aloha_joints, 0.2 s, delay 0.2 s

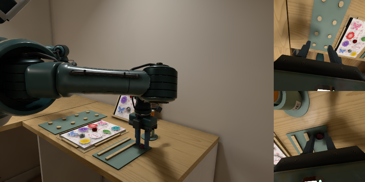R joints 89 53 -108 100 -95 71 -131, 458 -267 21, 1 0 -100, -1 -100 0, 34. L joints 101 55 -96 112 -82 90 -124, 420 231 171, 0 -1 -100, -1 -100 1, 57. Torso joints 367. Base. Camera -149 -717 419, 76 61 -23, 63 -78 2
[1.770, 0.966, -1.673, 1.961, -1.438, 1.578, -2.157, 0.52, 1.550, 0.927, -1.882, 1.750, -1.649, 1.245, -2.295, 0.31, 0.367, 0.000, 0.000, 0.000]

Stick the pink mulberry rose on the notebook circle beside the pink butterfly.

[1.770, 0.966, -1.673, 1.961, -1.438, 1.578, -2.157, 0.52, 1.545, 0.927, -1.883, 1.750, -1.654, 1.239, -2.295, 0.18, 0.367, 0.000, 0.000, 0.000]
